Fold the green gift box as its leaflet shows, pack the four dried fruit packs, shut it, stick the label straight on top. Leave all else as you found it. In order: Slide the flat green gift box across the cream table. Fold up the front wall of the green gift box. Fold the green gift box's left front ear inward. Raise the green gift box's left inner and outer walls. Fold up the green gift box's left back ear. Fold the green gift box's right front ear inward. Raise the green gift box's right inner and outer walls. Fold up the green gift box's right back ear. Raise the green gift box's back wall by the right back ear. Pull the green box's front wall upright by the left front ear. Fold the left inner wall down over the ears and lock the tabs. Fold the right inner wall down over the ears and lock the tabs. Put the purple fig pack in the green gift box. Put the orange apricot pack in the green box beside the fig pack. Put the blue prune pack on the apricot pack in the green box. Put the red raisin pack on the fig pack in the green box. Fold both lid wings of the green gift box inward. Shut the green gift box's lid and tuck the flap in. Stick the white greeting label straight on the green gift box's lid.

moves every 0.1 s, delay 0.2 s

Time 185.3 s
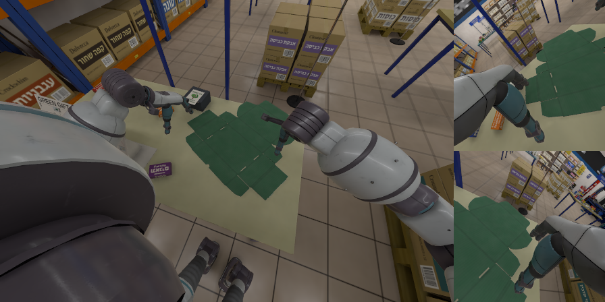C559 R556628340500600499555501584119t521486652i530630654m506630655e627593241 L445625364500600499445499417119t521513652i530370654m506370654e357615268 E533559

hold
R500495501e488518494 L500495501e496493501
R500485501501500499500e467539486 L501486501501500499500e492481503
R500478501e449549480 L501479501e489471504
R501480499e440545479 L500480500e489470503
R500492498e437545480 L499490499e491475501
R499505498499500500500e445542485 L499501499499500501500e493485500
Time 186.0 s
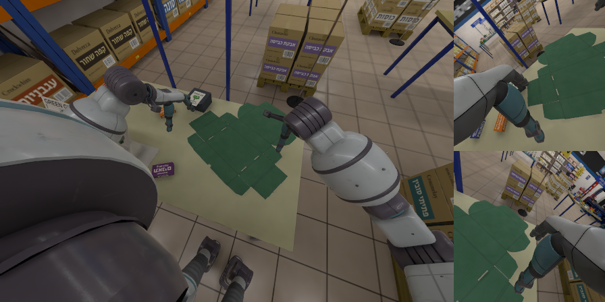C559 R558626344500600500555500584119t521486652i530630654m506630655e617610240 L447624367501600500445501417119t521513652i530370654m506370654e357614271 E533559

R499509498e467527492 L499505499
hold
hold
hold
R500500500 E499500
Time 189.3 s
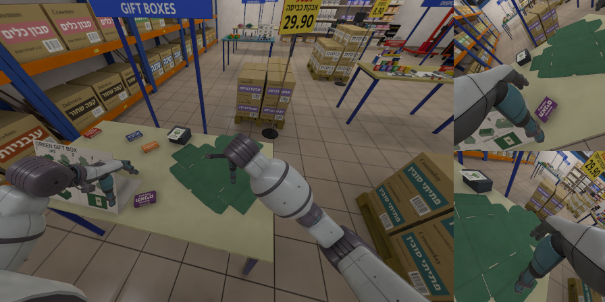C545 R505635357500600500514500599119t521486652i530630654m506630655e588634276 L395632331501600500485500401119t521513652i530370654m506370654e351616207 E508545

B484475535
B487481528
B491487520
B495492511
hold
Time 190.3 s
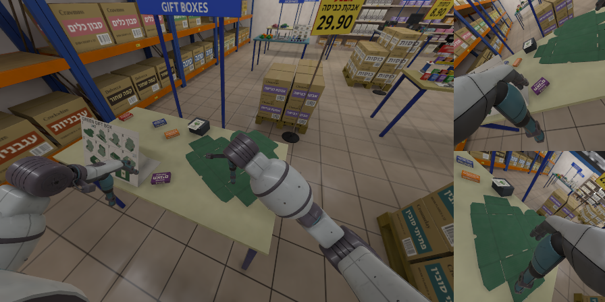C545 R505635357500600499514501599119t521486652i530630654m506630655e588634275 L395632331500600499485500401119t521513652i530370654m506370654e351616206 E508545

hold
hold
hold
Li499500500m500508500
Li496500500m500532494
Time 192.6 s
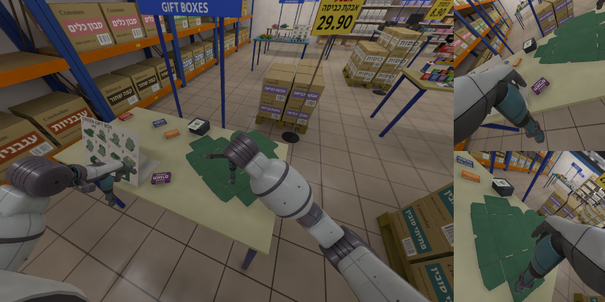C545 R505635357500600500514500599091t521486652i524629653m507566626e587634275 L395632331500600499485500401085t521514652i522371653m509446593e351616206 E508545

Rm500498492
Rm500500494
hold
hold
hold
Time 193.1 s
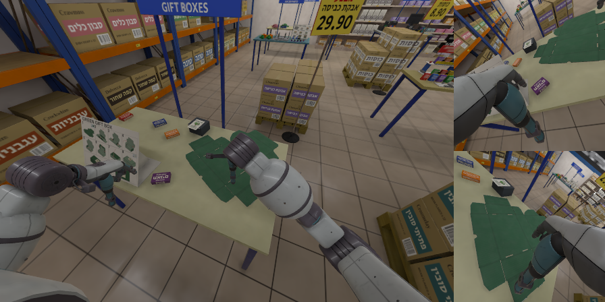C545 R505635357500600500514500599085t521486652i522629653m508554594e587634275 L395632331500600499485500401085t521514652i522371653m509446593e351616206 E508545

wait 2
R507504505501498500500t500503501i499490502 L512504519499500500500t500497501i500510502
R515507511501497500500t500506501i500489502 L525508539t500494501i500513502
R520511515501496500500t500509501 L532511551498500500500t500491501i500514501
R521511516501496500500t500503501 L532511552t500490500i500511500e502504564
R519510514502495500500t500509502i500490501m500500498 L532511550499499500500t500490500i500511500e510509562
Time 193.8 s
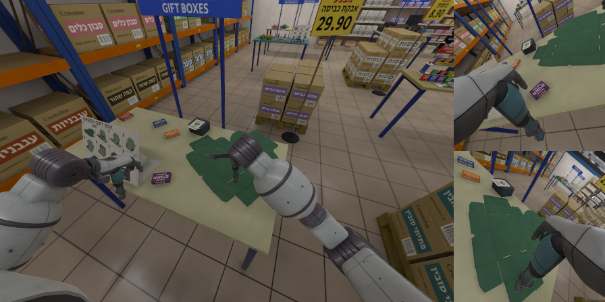C545 R509636360500600501511499599076t522491653i522620654m508555593e590633275 L401634341500600498485498401075t522509653i522382655m509446593e349615216 E508545

R519508513502496501500t500501500i499500500m501500500 L532510548499499500500t500490500i500511497e517512561
R519509512502496501500t500502500 L532510548499500500500t500489500i501511491e523513558
R520510513502496500500t500500499m500500501 L532510550499500500500t500489499i502510486e529515556
R519510514502495500500t500503501i501495501m500500499 L533511551t500490495i502509484e533516553
R519510514501495501500t500513502i501484502m500500496 L533512550499500500500t501489488i501503492
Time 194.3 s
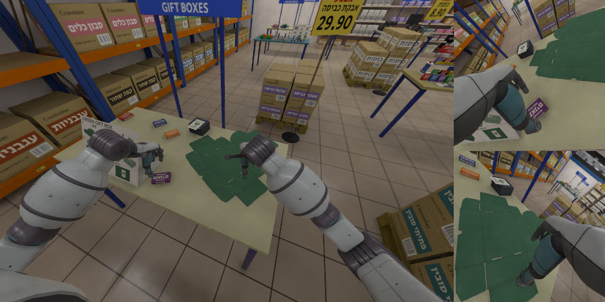C545 R519642367500600503504497600070t522496654i521618655m509555593e599632270 L416640365500600494486494401049t522493653i522401648m509446593e354619247 E508545

R519509514501496501500t500521502i502476501 L533512549499500500500t502489482i501504495
R519508514502496500500m500500496 L532509549t502491485
R518510513502496500500t499490497i499515498m500500503 L533510548499500500500t501496491
R519510513502495500500 L532511549499499500500t500499498i500500499
R519509514502496501500 L532511550499499500500t500497500i501503499m500500499
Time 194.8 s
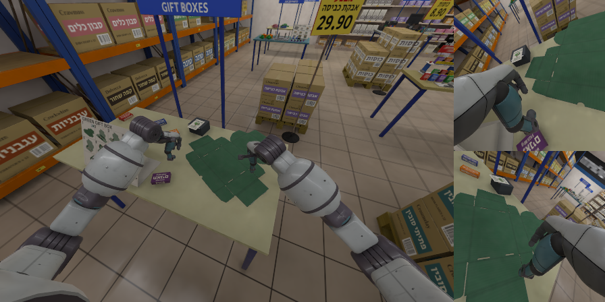C545 R528646374500600505496495600039t522516656i523595656m509555588e606629267 L432645390499600492487492401028t524476635i525409635m509446593e371625273 E508545

R519509513502496501500t500494499 L533512549t500501500i500501500m500499500
R518510512502496500500 L533511549500500500500t500500501
R517510512502496500500 L533511549499500500500t500496499i500504499m500500498
R516511512501496501500 L532511549t500500499i500499500m500501500
R515511511501497501500 L533512549499500501500t500499499
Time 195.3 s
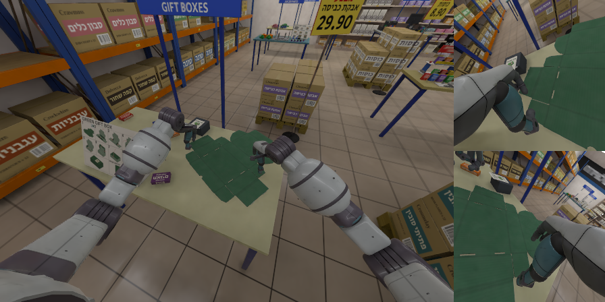C545 R537651381499600508488492599068t521498653i521618654m509555592e612627264 L448651414499599489488489401027t524475634i525411635m509445593e392625295 E508545

R514512510501497500500 L533512549m500500501
R511512508502497500500 L533511549500499500500
R510514507e506497497 L532512547500499500500
R507515505501499500500 L531513545500500500500
R504515503500499500500 L528517540500500500500
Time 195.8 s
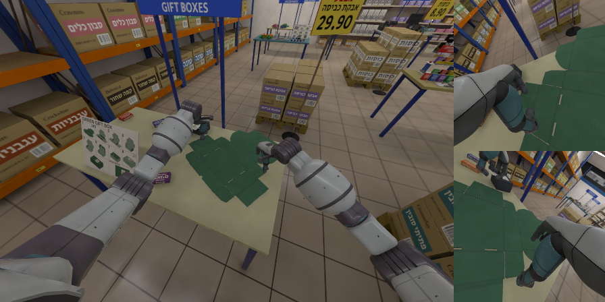C545 R544657386498599510483490598068t521498653i521618654m509555592e615625263 L463656438499599485489485402025t524474633i525410635m509446593e415616315 E508545

R501516501 L523524533
R500516500 L514531520
R500514499 L506532508501500501500
R500509499 L501523501
L501510500
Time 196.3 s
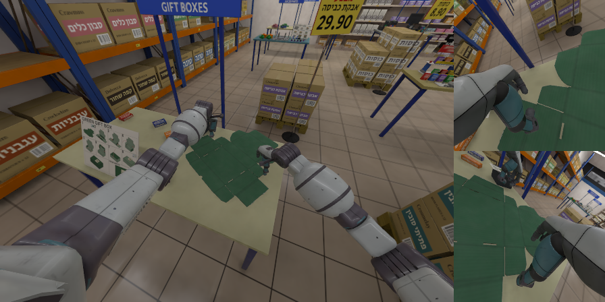C545 R545665387498600510482490598068t521498653i521618654m509555592e615626261 L473667454499599484489484402025t524474633i525410635m509446593e437601329 E508545

hold
hold
hold
hold
R499507501 L499508500
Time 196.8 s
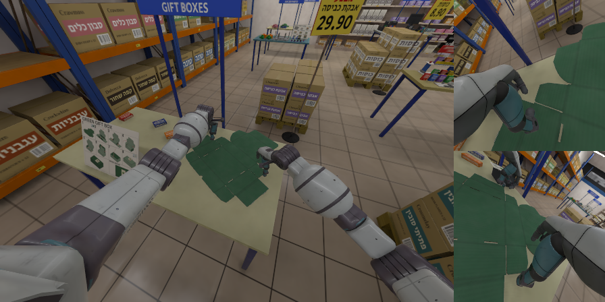C545 R545667387498599510482490598068t521498653i521618654m509555592e615626261 L474671455498599484489484402025t524474633i525410635m509446593e440601329 E508545

R499515501 L499515499
R499520501 L499520499
R499517501 L499518500
R500513500 L499514500
R500511498 L500511499
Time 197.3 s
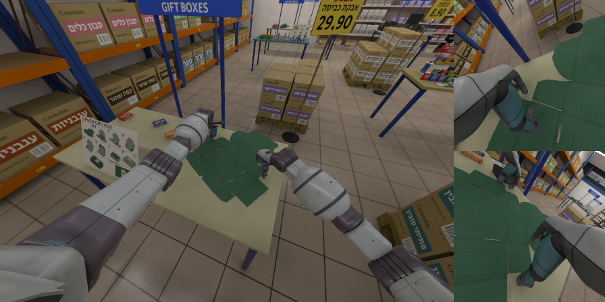C545 R545672387498599510482490598068t521498653i521618654m509555592e614628260 L473677454498599484489484402025t524474633i525410635m509446593e441602329 E508545

R500510498501500500500 L500509499
R500513498 L500509499
L500509499
R501513499t502499500 L500509499499500500500
Li500500502
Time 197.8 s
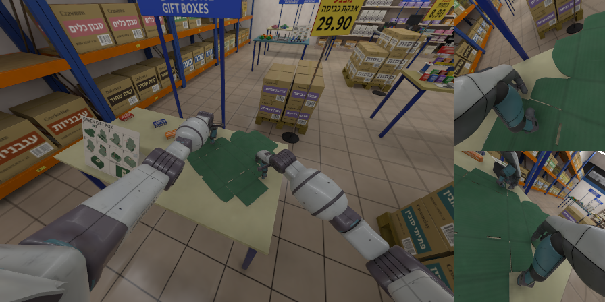C545 R545675388498600509482491598067t520499653i521618654m509555592e613629261 L473680456498599486489486402025t524474633i525410634m509446593e443601330 E508545

Rt502498500
Li499499503
R497509500t503496500 L500506495
R490505501 L499504489i499499503
R491502499 L499503482i499500503
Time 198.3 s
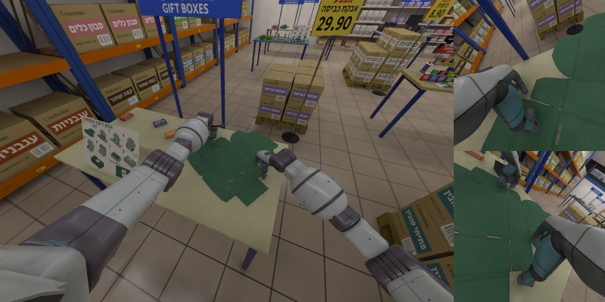C545 R545675388498600508481492598066t520500653i521618654m509555592e613628262 L473680455499599487489487401025t524474633i525410634m509446593e442602330 E508545

R501501493504498501500t506497501 L501503475
R512501489503497501500t506499501 L502503471i499499503
R516502487502496500500t504499500 L499504468
R514503488502496500500t501500500 L496504468e475522478
R512503489502496500500t499500500 L492505468i500500501
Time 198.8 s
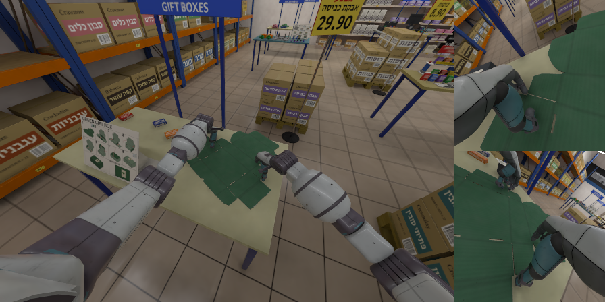C545 R545674384498600509479491597070t524496654i521618654m509555592e615628258 L474679444499599486489486402025t524474633i525410636m509446593e434614321 E508545

R510503490501496501500t497500500 L491506469
R509504491501495500500 L490506469
R508504491500495500500t496500499 L490505469
R507504490500495500500t495500499 L489505469i500501500
R505504491501495500500 L488505469
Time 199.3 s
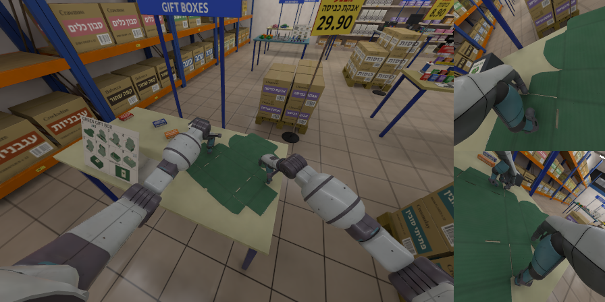C545 R550674379497599510472490595068t525497654i521618654m509555592e622625253 L470679429499599486489486402025t524474633i525410636m509446593e421625309 E508545

R504503491501495500500t496499499 L488505469
R504504491501495500500 L488505469
R504504491500495501500 L489505469i500499500
R503504491500495500500t498498500 L488505468
R502503492500496500500 L488504468498501500500
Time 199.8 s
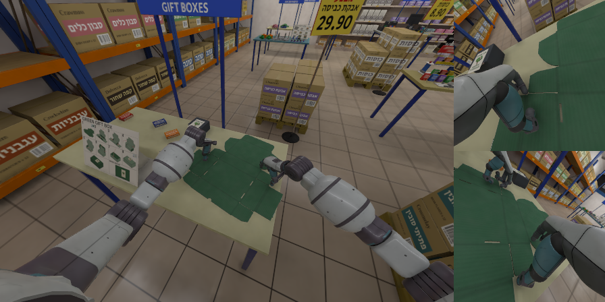C545 R552674375496599510464489593067t521499653i521618654m509555592e627622250 L465680414499599486489486402025t524474633i525411635m509446593e410632297 E508545

R501503492501496500500t499498500e509493495 L488504468
R501503492501495501500t500498500e509493495 L488504468
R501503492501495501500t501498500e508494495 L489504467e477504476
R499504492500495501500t501498500 L489504467499500501500
R498504492500495500500t502498500 L488504467
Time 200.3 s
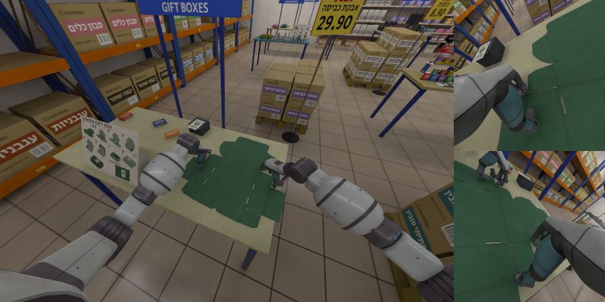C545 R553674371496599510457489590068t519498653i521618654m509555592e631619248 L459680399499599486488486402025t524474633i525410635m509446593e400636285 E508545

R498504492500495500500 L488504467
R498504492500496500500t503498500 L488504467i499500502
R498504492501496501500t503498500 L489504466
R497503492501496501500t503498500 L489505465
R496504491500496501500t504498500 L489505465
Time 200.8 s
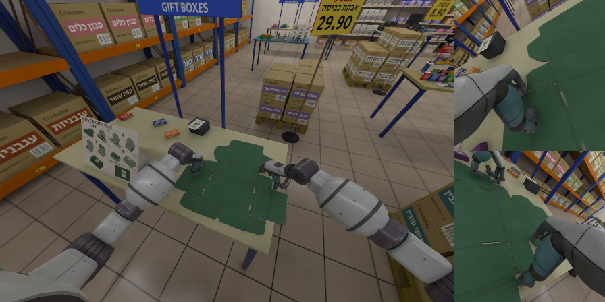C545 R552674368495600509450490586068t519498653i521618654m509555592e633616248 L454680383499599486488486402025t524474633i525410635m509446593e389638272 E508545

R495504492500495501500 L490505465498501500500
R494504492501495501500t504499500 L490505466
R494503492501496501500t504499500 L490505465
R494504492501496501500t504499500 L490505465498500501500i499499501
R495504493500497501500t504500500 L492506469
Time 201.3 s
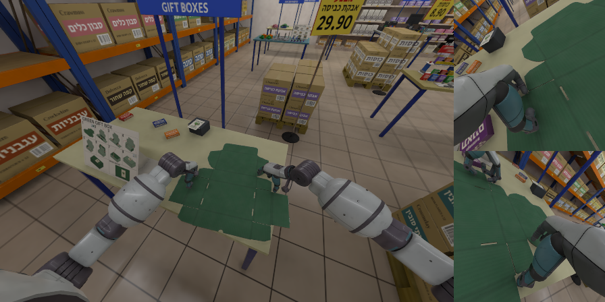C545 R550674364494599509443490582069t520497653i521618654m509555592e635615247 L449679367499599486487486402025t524474633i525410635m509446593e380638259 E508545

R496504495500498501500t504500500 L494506478
R497498497500499501500t504501501 L496500488
R499489500 L497491496
R500475502 L498477500
R501461502501500500500t498501500 L499461501
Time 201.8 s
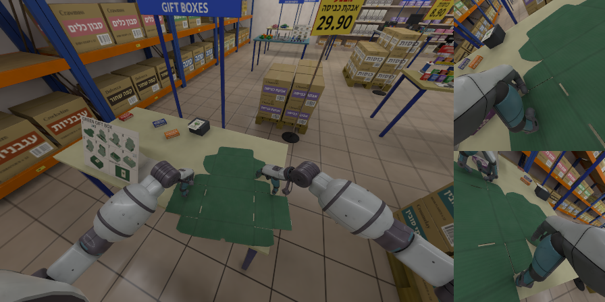C545 R548673361494600507440490579069t524497653i521618654m509555592e636614246 L446679356499599486487486402026t524474633i525409636m509446593e373636249 E508545

R501465500 L500464499i500501499e493490514
R500480499t497500499 L500480500
hold
Rt499500500
hold
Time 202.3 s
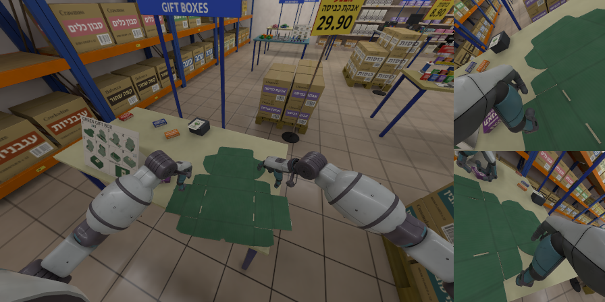C545 R548660362494599509440489579068t522498653i521618654m509555592e639610248 L446666357498599485487485402025t524474633i525410635m509446593e371633254 E508545

B499500500
B492503500
B478507500
B462512501
L497498495 B450515501
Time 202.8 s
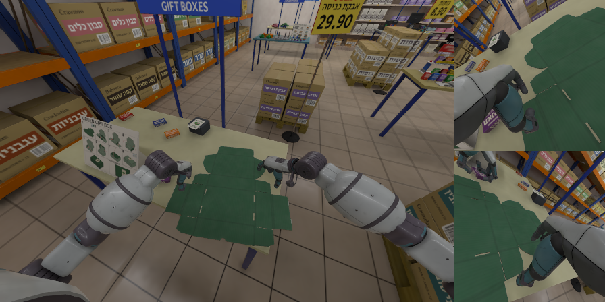C546 R548660361493599508440490579068t521498653i521618654m509555592e638609247 L445666356498599484487484402025t524474633i525410635m509446593e370633253 E508545

B443517502
B442517501
B448516501
B459513501
B475508501
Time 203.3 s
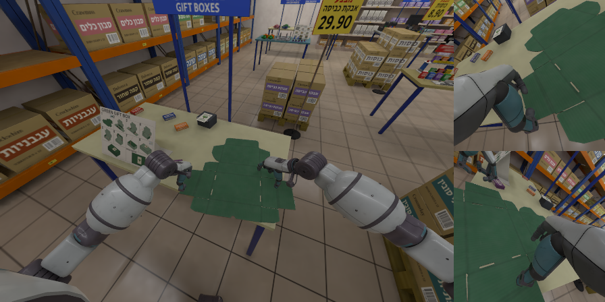C545 R548660362494599509440489579068t521498653i521618654m509555592e640610251 L446666357498599485487485402025t524474633i525410635m509446593e372633257 E508545

hold
hold
hold
hold
hold
